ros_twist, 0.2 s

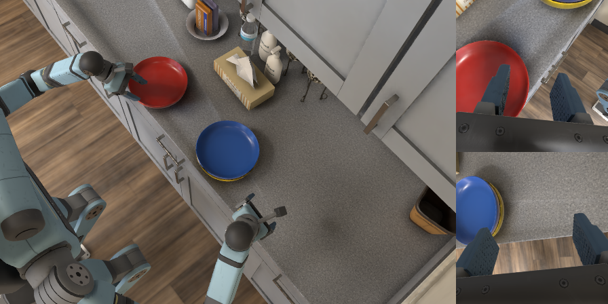R 582 -434 197, 65 19 -74, 0 -97 -25, 94. L 555 145 158, 49 -59 -64, -84 -50 -19, 52. Camera 247 -610 1452, 28 28 -92, 77 -63 4

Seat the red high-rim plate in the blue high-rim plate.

right_twist: {linear: {x: -0.001, y: -0.003, z: 0.001}, angular: {x: 0.00, y: 0.00, z: 0.00}}
right_gripper: {position: 0.094}
left_twist: {linear: {x: -0.006, y: -0.002, z: -0.167}, angular: {x: 0.40, y: -0.01, z: 0.42}}
left_gripper: {position: 0.045}
